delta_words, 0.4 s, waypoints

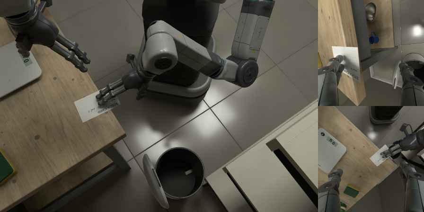R -250 536 325, 0 100 0, 98 0 -20, 126, tips 0 -75 146, 12 74 147, -12 74 147. L -126 777 322, -56 80 -21, 75 60 28, 126, tips 0 75 146, 12 -71 148, -12 -71 148. Camera 1654, 0 94 35, 100 0 0

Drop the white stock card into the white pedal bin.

R right 0 tipaway 0 L up 5 tipaway 0t500497500i500500499m500500499
